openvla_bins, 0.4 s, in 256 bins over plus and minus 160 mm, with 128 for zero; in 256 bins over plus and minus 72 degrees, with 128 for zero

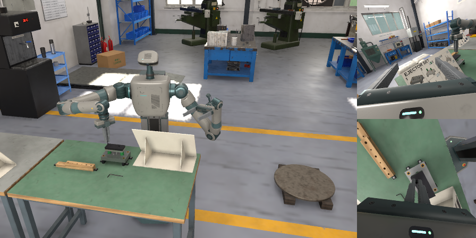R -493 147 1966, 1 90 43, 76 -29 59, 9. L 89 -16 1901, -72 37 -59, -68 -20 71, 128. Base. Camera 2002, -1 -90 -44

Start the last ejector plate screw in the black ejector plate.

137 134 133 128 117 123 0 128 128 128 128 128 128 255 128 128 128
